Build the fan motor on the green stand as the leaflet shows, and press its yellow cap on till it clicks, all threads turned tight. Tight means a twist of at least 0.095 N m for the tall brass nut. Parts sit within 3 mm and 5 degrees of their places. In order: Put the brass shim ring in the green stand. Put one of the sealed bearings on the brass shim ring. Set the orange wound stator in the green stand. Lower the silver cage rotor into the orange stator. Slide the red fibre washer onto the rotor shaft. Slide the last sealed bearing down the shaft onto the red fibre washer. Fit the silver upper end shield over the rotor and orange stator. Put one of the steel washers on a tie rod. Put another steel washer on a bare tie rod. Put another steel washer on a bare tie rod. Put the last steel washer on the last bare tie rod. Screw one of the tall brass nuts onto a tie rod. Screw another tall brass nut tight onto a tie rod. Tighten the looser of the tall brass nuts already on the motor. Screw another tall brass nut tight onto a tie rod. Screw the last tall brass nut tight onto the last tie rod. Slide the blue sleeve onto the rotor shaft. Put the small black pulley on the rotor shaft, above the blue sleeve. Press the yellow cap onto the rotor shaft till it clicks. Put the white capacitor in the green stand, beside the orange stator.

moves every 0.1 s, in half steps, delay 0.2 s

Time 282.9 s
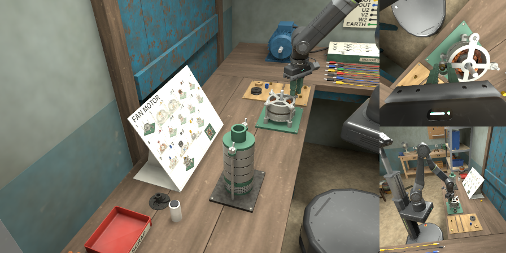C534 R597656524500600500411500454021e637519496

hold
hold
hold
R502498499501506502500
R502498499501538502500
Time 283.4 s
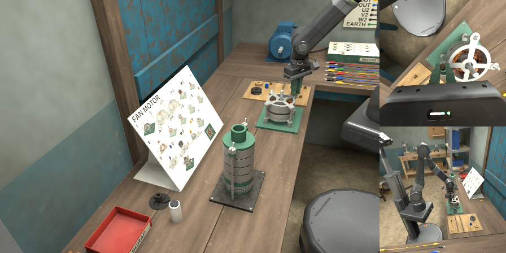C534 R597656524500600500411500454013e637519496

R502498499500572500500
R502498499498596501500
R500498500500606500500
R499498498500610500500
R499498498500612500500
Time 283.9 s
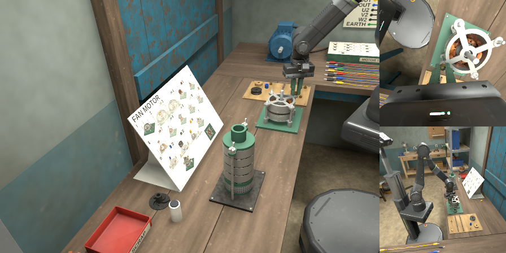C534 R597656524500600500400500509013e638519496

R499498498500612500500
R499498498501612502500
R497498499501612502500
R497498499500612500500
R498498501500612500500
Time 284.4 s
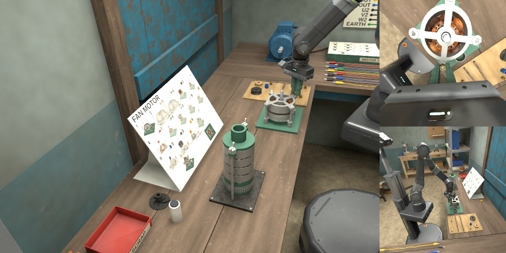C534 R597656524500600500447500585013e638519496

R498498501501612502500
R498498501501612502500
R498498501501612502500
R498498501501612502500
R498498501501612502500
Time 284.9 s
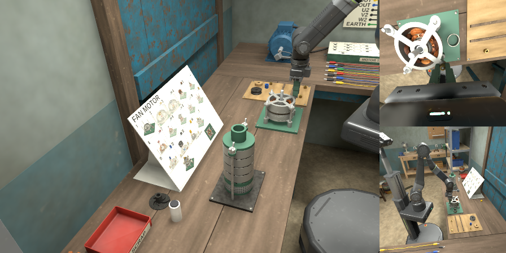C534 R597656524501600500555500583013e637519496

R499498503501612502500
R499498503500612500500
R499498503500612500500
R499498503502612499500
R499498503502612499500
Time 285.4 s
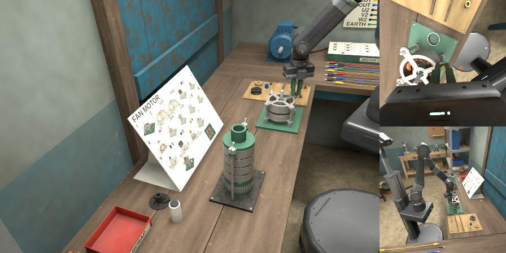C534 R597656524500600499600500495013e637519496

R499498503500612500500
R501498502501612502500
R501498502502610499500
R501498502500602500500
R501498502500588500500
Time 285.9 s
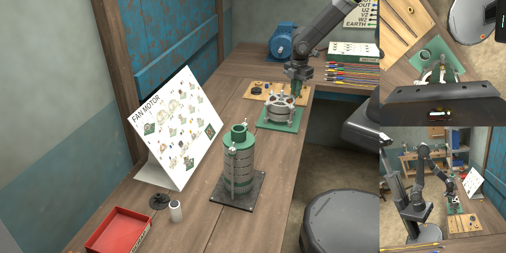C534 R597656524500600500546500411013e637519496

R501498502500554500500
R503498501500520500500
hold
hold
R503496501500500500510
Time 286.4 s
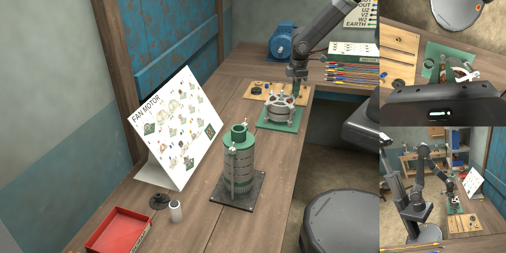C534 R597656524500600499495500400013e637519496

R503496501500500500508
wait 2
R501498502500494500500
R500500500500464500500
R502500499500428500500
R502500499500404500500
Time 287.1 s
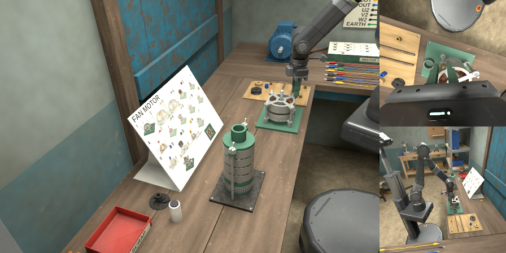C534 R597656524500600500497500400021e638519496

R502500499500394500500
R500500500500388500500
R503500501500388500500
R503498501500388500500
R502498499500388500500
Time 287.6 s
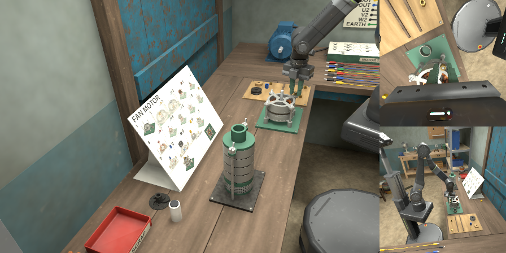C534 R597656524501600500580500440021e637519496

R500500500500388500500
R500500500500388500500
R501500502500388500500
R503498501500388500500
R503498501500388500500
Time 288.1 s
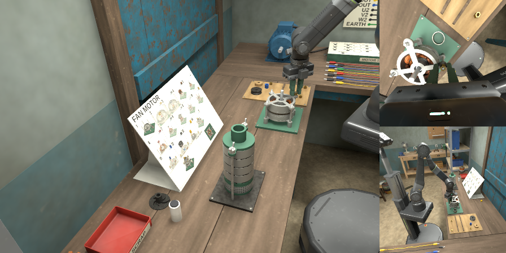C534 R597656524500600501592500539021e637519496

R502500499500388500500
R500500500500388500500
R500500500500388500500
R502498499500388500500
R502498499500388500500
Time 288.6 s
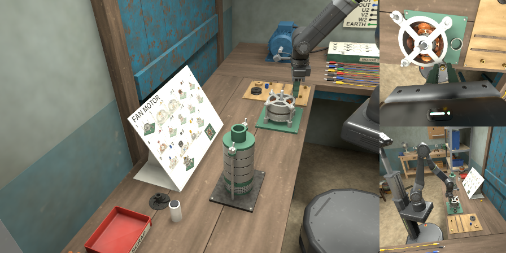C534 R597656524500600500524500597021e638519496

R502500499500388500500
R501500502500390500500
R501500502500390500500
R500498500500388500500
R502498499500388500500
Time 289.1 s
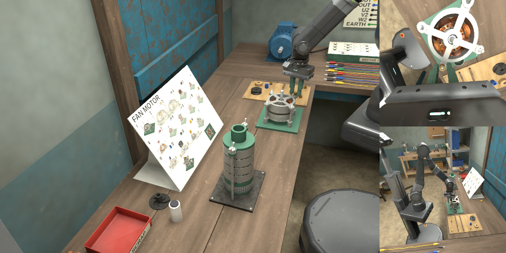C534 R597656524500600500422500562021e638519496

R502500499500390500500
R503500501500396500500
R500500500500410500500
R500498500501446502500
hold
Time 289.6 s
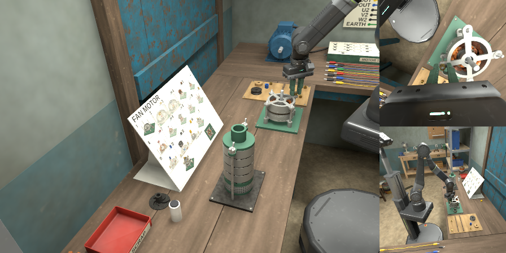C534 R597656524500600500403500476021e637519496

R503498501500498500500
R503500501500500500479
hold
hold
hold
hold
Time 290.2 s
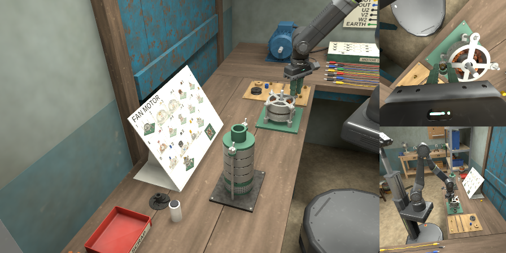C534 R597656524500600500411500454021e638519496

hold
R500500500500506500500
R500500500500538500500
R500500500500572500500
R500500500500596500500
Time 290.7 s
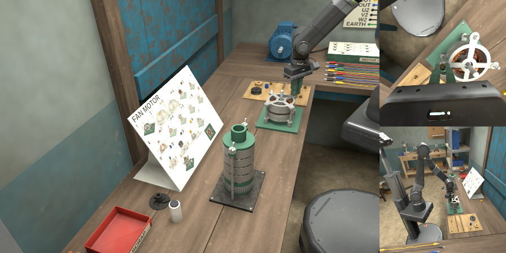C534 R597656524500600500409500458013e638519496

R500498500500606500500
R500498500500610500500
R500498500500612500500
R499498498500614500500
R499498498500612500500
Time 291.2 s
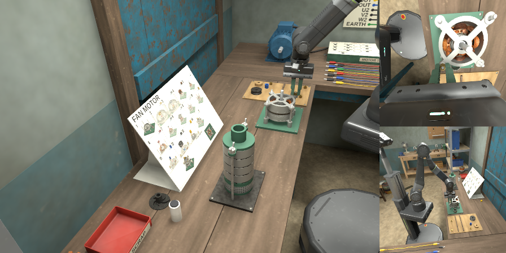C534 R597656524500600500412500547013e638519496

R498498501500612500500
R498498501500612500500
R498498501501612502500
R498498501501612502500
R498498501501612502500
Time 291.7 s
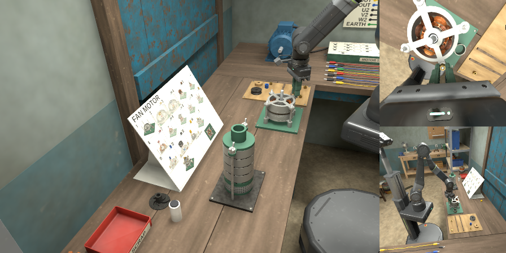C534 R597656524500600500496500600013e637519496

R498498501501614502500
R498498501501614502500
R499498503500612500500
R499498503500612500500
R499498503501612502500
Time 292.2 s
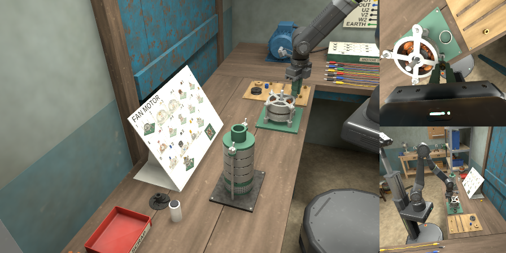C534 R597656524500600500584500554013e637519496

R499498503501612502500
R499498503502612499500
R499498503502612499500
R499498503500612500500
R501498502500612500500
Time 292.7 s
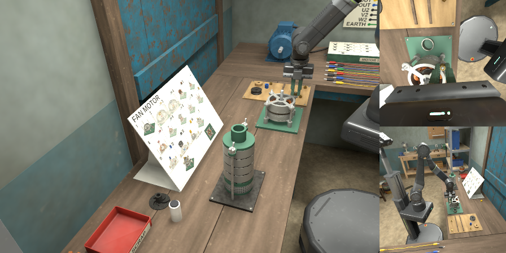C534 R597656524501600500589499455013e637519496

R501498502500610500500
R501498502500604500500
R501498502500590500500
R501498502500554500500
hold
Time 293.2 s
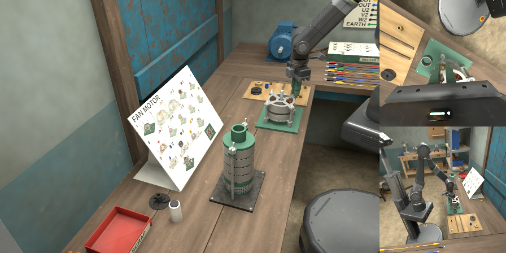C534 R597656524500600499511499401013e637519496

hold
hold
R501498502500500500510
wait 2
R503498501
R502490499
